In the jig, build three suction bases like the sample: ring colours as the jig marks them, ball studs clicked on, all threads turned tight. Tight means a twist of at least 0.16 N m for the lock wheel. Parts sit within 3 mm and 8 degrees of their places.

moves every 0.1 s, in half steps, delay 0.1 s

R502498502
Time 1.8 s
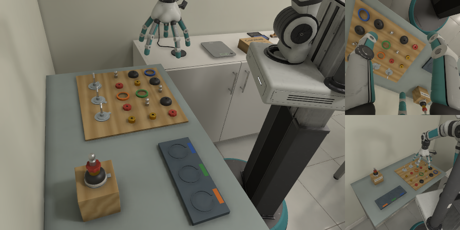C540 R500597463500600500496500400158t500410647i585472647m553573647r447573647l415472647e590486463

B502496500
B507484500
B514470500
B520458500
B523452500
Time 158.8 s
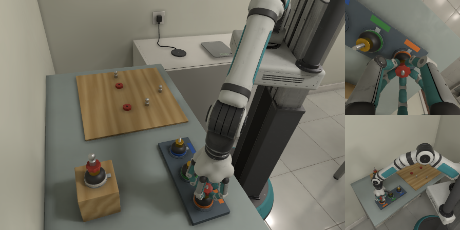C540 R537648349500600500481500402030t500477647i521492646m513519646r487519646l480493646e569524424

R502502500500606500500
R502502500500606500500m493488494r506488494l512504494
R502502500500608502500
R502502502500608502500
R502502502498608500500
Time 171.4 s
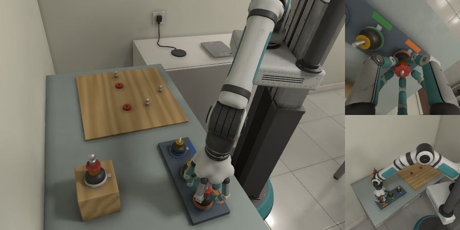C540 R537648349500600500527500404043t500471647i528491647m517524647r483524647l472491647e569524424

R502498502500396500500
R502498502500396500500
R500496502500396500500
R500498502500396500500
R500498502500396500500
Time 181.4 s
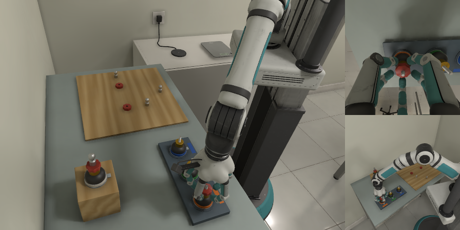C540 R537649349500600500559499580043t500471646i529490646m517524647r483524646l472491646e569524424

R502498502500510500500m497496500l505501500
R502498502500520500500t500504500i496502500m497496500r502497500l505501500
R502498502500536500500t500504500i496501500m497496500r502497500l505502500
R500500502500566500500t500504500i496501500m500500499l505502500
R500502504500592500500t500499500i500500501m500500499r502497500l505502500
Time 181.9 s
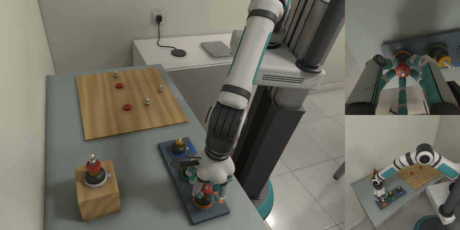C540 R537649349501600500576499565033t500476647i523492647m515520647r485520646l478493647e569524424

R502502504500604502500t500501499i497502499m496496498r501498499l503500499
R502502502500606502500t500505498i492504496m492491496r504494497l508501496
R502500502500608500500t500509496i487505493m490487494r507490494l513503493
R502500502500608500500t500510496i486506493m490488493r507490494l513504492
R502500502500608500500
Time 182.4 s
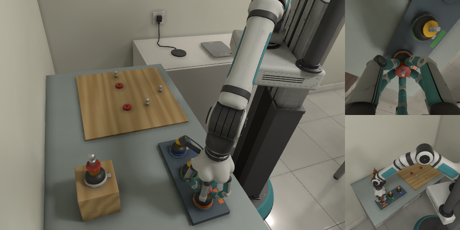C540 R536649349500600500597500475030t500477646i522491646m514518647r486518646l480494647e569524424

R502500502500608500500r507492495l513504493
R502500502500608500500m491488493
R502500502500606500500
R502500500498606500500
R502500500498608500500
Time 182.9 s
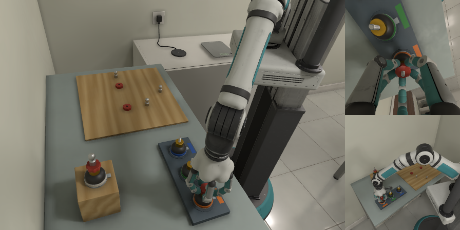C540 R536649349500600500532500405029t500478646i522491646m514518646r487518645l480494646e569524424

R502500500500608500500
R502500500500608500500
R502500500500608500500
R502500500500608500500
R502500500500606500500i488507494m490488493l513502494
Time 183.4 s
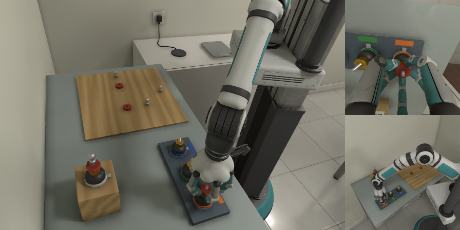C540 R537649349500600500437500422029t500478646i522491646m514518647r487518645l480494646e569524424

R502500500498606500500
R502500502498608502500
R502500502500608500500
R502500500500608500500
R500500500500608500500
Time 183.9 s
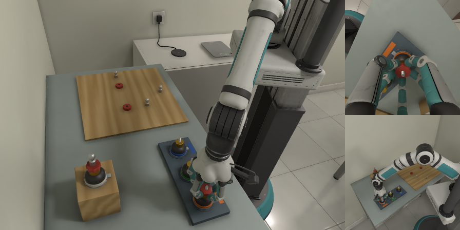C540 R537649349500600501400500510029t500478646i522492646m514519647r486518645l480494646e569524424

R500500500498604500500
R500500502498584500500
R502500502500562500500
R502500500500548500500m491487492l513503494
R500500500500546502500
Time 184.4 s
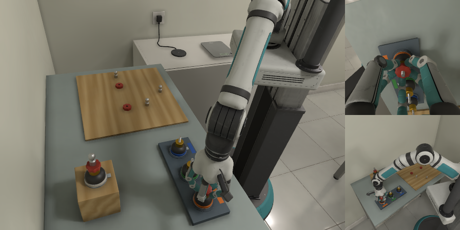C540 R537649349500600501436500577029t500478646i522492646m513519647r486518645l480494646e569524424

R500500502500546502500
R500500502498544500500
R500500502498544500500
R500500502500544500500
R500500500500536500500
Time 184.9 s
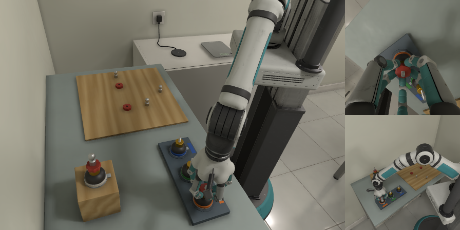C540 R537649349500600500472500596029t500478646i521491646m515518646r487519645l479495646e569524424

R500498500500524500500i489509494m488488492r505490495l513500494
R500498502500516500500
R500500502500514500500i490510494m487489492r504489495l514498494
R500500502498516500500
R502498502498518500500t500508496i490511494m486489491r503489495l514497494
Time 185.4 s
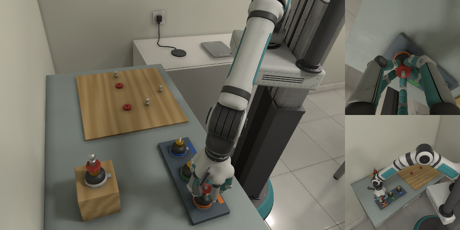C540 R537649349500600501492499600029t500479646i521490646m515517646r488519645l479496646e569524424

R502498502500516500500
R500500500500516500500
R500500502500516500500i490512494l513496495
R502498502500518500500
R502498502500518500500
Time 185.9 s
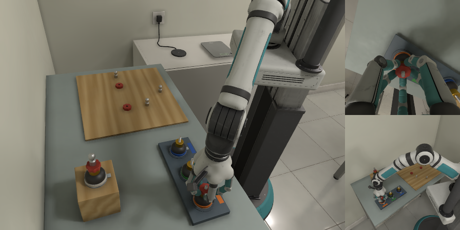C540 R537649349500600500505500600029t500479646i521490646m515518646r487519645l479496646e569524424

R502500502500516500500i491513494m485489491r503489495l514495494
R502498502500496500500
R502498502500492500500
hold
Ri491514493m484490491l514494494
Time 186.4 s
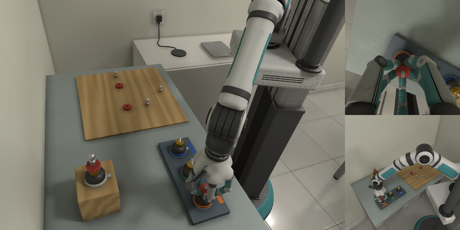C540 R537649349500600501508499600029t500479646i521490646m515518646r487518645l479495646e569524424

hold
Rt500506497i493508496m490492494r502492497l510498496
R502496502t500502499i498503499m497498498r501498499l503499499
Rt500499500i501500500m501500500r500501500l499500500
R500494502i501500500
Rt500499500i501500500m500501500r499500500l499499500
Rt500499500i501500500r499500500
R502498502t500497500i503500500m501503500r498502500l497498500
R502498502t500493500i507500500m503506500r495506500l492495500
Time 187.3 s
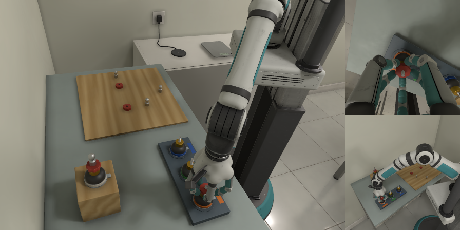C540 R537649349500600501509499600034t500476646i524489647m517520647r485520646l476495647e569524424

R502494502500498500500t500489500i510499500m505509500r493509500l489494500
R500480502498492500500t500488501i511499500m505509500r493510501l489494500
R500464502498484500500r495507501
R502450504498472500500t500496500m502504500r498503500
R500444506500466500500r499501500
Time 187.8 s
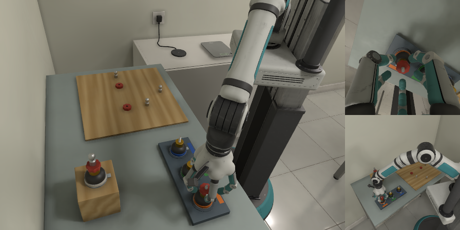C540 R537642349500600499497501600059t500463647i535488647m522529647r478531647l464489647e570520426

R494450512500464500500
R486464522500462500500
R476480540500462500500
R467490552500464500500
R459498562500464500500
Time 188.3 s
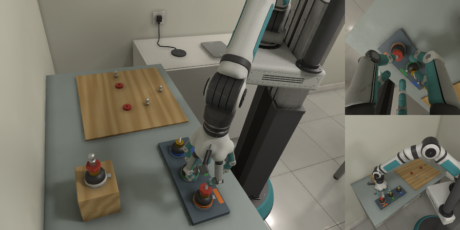C540 R532634357500600499463501593059t500463646i536488647m523530647r478531646l464488647e569513433

R457502566500464500500
R455506570502464500500
R455506570502462502500
R455506570500462502500
R457506570500464500500
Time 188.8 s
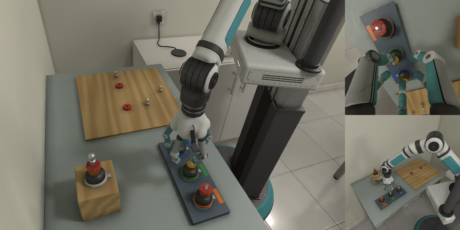C540 R519636375500600500433500575059t500462646i536488647m523530647r478531646l464488647e564509441

R457506570500464500500
R455504568500462500500
R455504568500462500500
R457506570500464500500
R457506570500464502500
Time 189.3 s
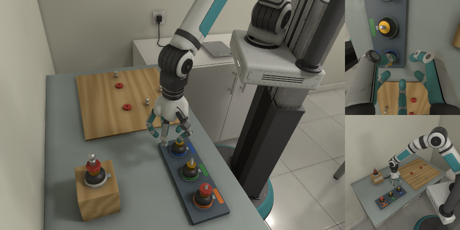C540 R507638393501600499412501548059t500463646i536488647m523530647r478531646l464488647e558506449

R455504568502462502500
R455504568502462500500
R457506570500464500500
R457506570500464500500
R457504570500462502500
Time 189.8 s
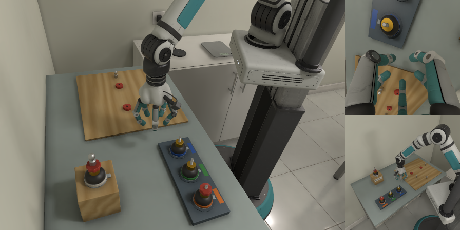C540 R494640411501600500401501515059t500463646i536488647m523530647r478531646l464488647e552506456

R455506568500462502500
R455506568500464500500
R457504568502464500500
R457504570502462502500
R457504570500462502500
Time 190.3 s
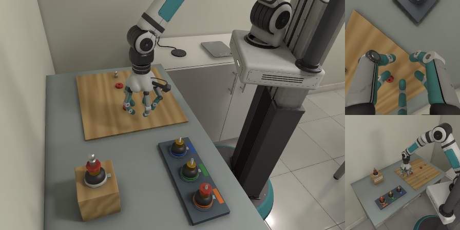C540 R482642430500600500402500480059t500463646i536488647m523530647r478531646l464488647e545507464

R457506568500464500500
R457506568500464500500
R457508566500462500500
R463514558500462502500
R470524548502464502500
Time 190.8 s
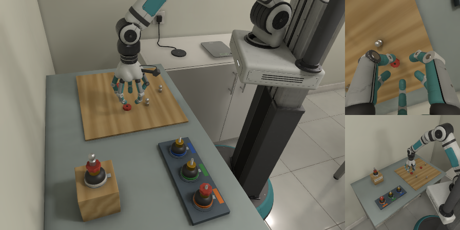C540 R470645447501600500415500448059t500463646i536488647m523530647r478531646l464488647e538511471

R480532532502464502500
R490538518500464500500
R498532508500462500500
R500522504500464502500
R502514502500472502500
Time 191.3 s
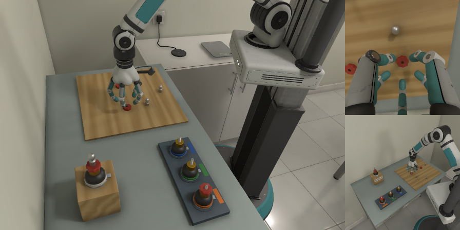C540 R466654452500600500437500422059t500463646i536488647m523530647r478531646l464488647e533516472

R504508502500482500500
R502502502500490500500
hold
hold
R502510502t500502500i498501500m498498500r501499500l502501500
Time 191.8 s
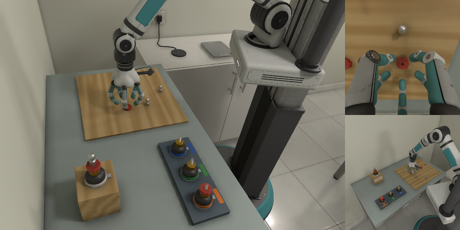C540 R466655452500600500445500417059t500463646i536488647m523530647r478531646l464488647e532517472

R502524500t500505500i495502500m497496500r503496500l505502500
R504530500m497496500
R504524502t500504500i495502500m497496500r503496500l505502500
R502516502t500504500i495502500m497496500r503496500l505501500
R502508502t500504500i495502500m497496500r503496500l505501500
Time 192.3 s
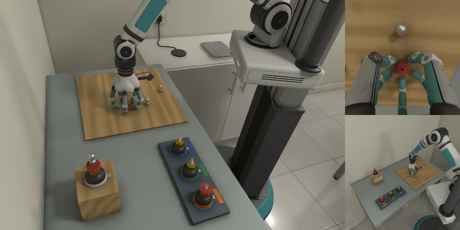C540 R467662452500600500444501417048t500468646i530490647m519526647r481526646l469490647e530521471

Rt500504500i495502500m497496500r503496500l505501500
R502498502t500504500i495501500m497496500r503496500l505502500
Rt500504500i495501500m497496500r503496500l505502500
Rt500504500i495501500m497496500r503496500l505502500
Rt500504500i495502500m496495500r503496500l506502500
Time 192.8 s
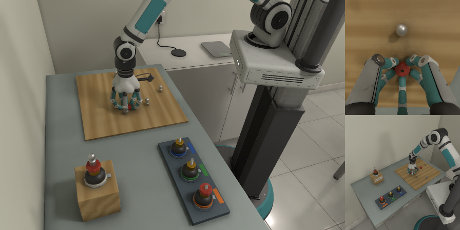C540 R467662452500600500444500417035t500474646i524492647m515521647r485521647l476492647e529521471

Rt500504500i494502500m496495500r503496500l506502500
Rt500501500i499500499m496495499r500500499l501500499
Rt500502499i494502497m497496498r503496498l505501497
Rt500506497i489503494m494492495r506491495l510503494
Rt500510495i485505492m492489492r509487493l516505492
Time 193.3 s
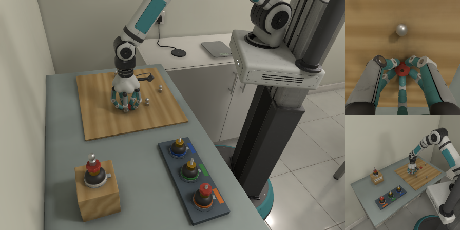C540 R467662452500600500444500417031t500476647i522492647m513518647r486519647l478493647e529521471

R502496502m492488492r509488493
R502480502m492489493
R502460500
R508444494
R518438482
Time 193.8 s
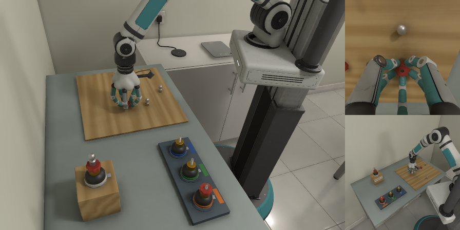C540 R467655451500600500444500417029t500477646i521492646m513517646r486519646l479493647e533517472

R536448458
R555462435
R565474419
R569478413
R571482413
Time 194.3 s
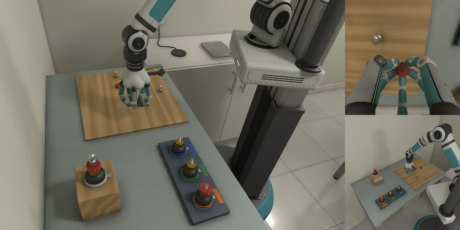C540 R481645433500600501444501417029t500477646i521492646m513517646r486519646l479493647e544508464

R571480413
R571480413
R569480413
R569480413
R569480413
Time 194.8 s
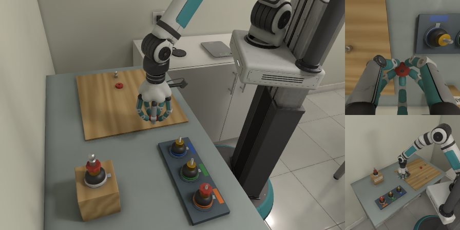C540 R499641409500600501444501417029t500477646i521492646m513517646r486519646l479493647e554505455

R571480413
R571480413
R569480413
R569482415
R567486419
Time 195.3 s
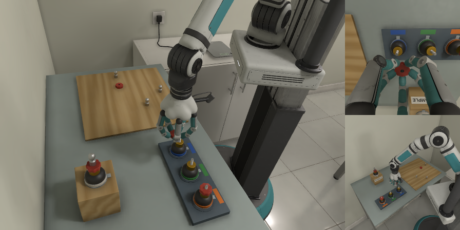C540 R518636385500600501444501417029t500477646i521492646m513517646r486519646l479493647e564505446

R561492425i487506493r508488493l515504493
R543510446
R526524470
R512524488
R504516498
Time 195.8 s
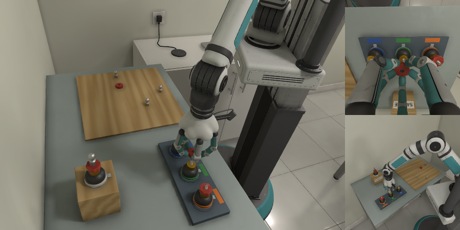C540 R528639372500600501444501417029t500477646i521493646m513518646r486518646l479493647e567509438

R502508502498500500500
hold
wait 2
R500500502
R502502502
R502506502
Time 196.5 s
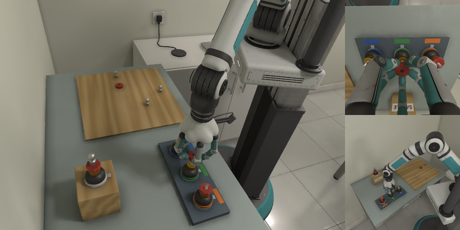C540 R528641372500600500444500417029t500477646i521493646m513518646r486518646l479493647e567510438

R502510502
R500512502
R500510502
hold
R502500502
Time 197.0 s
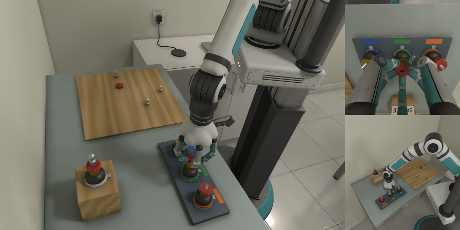C540 R528644372500600500444500417029t500477646i521493646m513518646r486518646l479493647e566511437

Ri487505494m494489494
hold
hold
R502506502
R502514502
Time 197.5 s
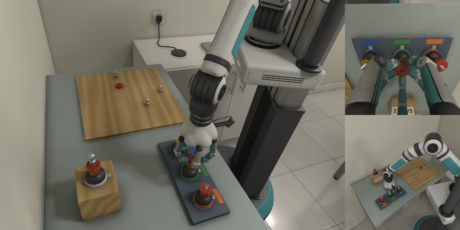C540 R528644372500600500444500417029t500477646i522492647m513517646r486518646l479493647e566511436

R502514502
R502510502500502500500
R502504502500516500500
R502500502500536500500
R502500502500566500500
